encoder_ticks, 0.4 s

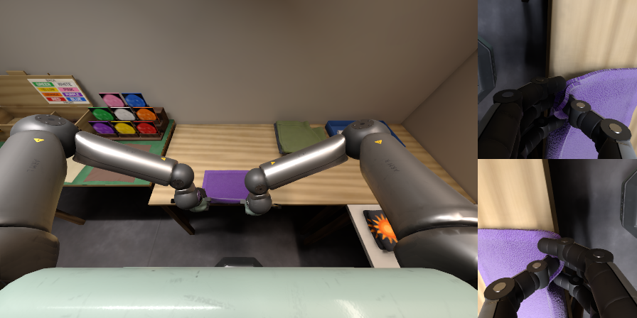R joints 80 16 -117 117 -71 -42 15, 406 -61 804, 34 0 -94, -94 7 -34, 0, tips 0 -7 143, 23 -10 140, 0 12 149, -23 1 145. L joints 86 34 -126 123 -56 -43 -7, 419 162 805, 34 0 -94, 94 0 34, 3, tips 0 12 146, 23 -1 145, 0 -9 148, -23 3 143. Torso joints 770. Base. Head 0 52. Camera 130 1 1489, 61 0 -79, 0 -100 0
2954,2233,716,3380,1241,1570,2216,0,0,-7,143,23,-10,140,0,12,149,-23,1,145,3028,2431,613,3452,1413,1562,1967,3,0,12,146,23,-1,145,0,-9,148,-23,3,143,770,0,0,2048,2049,2640

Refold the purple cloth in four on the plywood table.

2939,2229,707,3374,1249,1553,2215,0,0,14,131,23,-10,140,0,-9,139,-23,-9,140,3008,2427,605,3451,1428,1540,1957,0,0,-18,128,23,10,139,0,13,139,-23,9,140,770,0,0,2048,2048,2640
